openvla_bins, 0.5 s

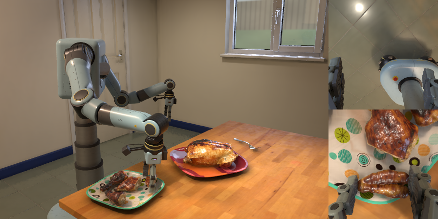R -50 259 1082, -10 90 42, -16 -43 89, 73. L 27 61 2004, -3 97 25, 8 25 -96, 104. Camera 1303, -2 -97 -25

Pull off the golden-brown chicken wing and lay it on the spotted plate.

128 126 127 128 128 128 207 128 128 128 128 128 128 255
